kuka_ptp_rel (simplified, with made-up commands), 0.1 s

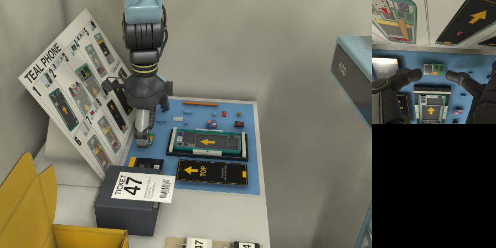R joints 1 53 -28 119 65 25 15, 550 -236 24, 0 0 -100, -11 -99 0, 48, tips 0 -37 158, 30 125 157, 0 34 161, -30 122 160. Torso joints 585. Camera 475 609 618, -2 -83 -55, -100 1 2

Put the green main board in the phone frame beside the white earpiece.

PTP_REL {A1 0.26, A2 0.24, A3 0.38, A4 -0.05, A5 0.35, A6 -0.33, A7 -0.33}
GRIP(48.0)
